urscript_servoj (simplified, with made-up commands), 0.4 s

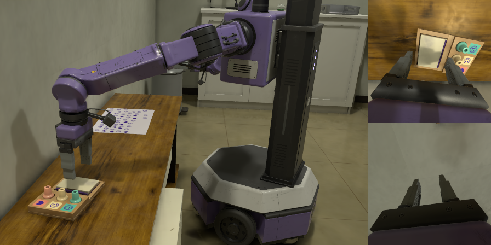R joints 124 51 3 120 -88 77 -38, 533 -257 144, 89 45 0, -45 89 -1, 44. L joints 64 102 92 65 -50 -85 -1, 271 760 68, 0 0 -100, -24 97 0, 77. Torso joints 374. Base. Camera -344 1401 502, 42 -84 -34, -89 -45 3
right: servoj([2.1693, 0.8871, 0.0514, 2.0889, -1.5313, 1.3465, -0.6636])
right: rq_move(137)
left: servoj([1.1246, 1.7842, 1.6072, 1.1404, -0.8760, -1.4841, -0.0139])
left: rq_move(47)
set_torso([0.374])
set_base([0.000, 0.000, 0.0000])

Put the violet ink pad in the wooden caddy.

right: servoj([2.1725, 0.8867, 0.0500, 2.0905, -1.5296, 1.3446, -0.6629])
left: servoj([1.0781, 1.9897, 1.7690, 1.4403, -0.8561, -1.6095, 0.1643])
set_base([0.000, 0.000, 0.0002])
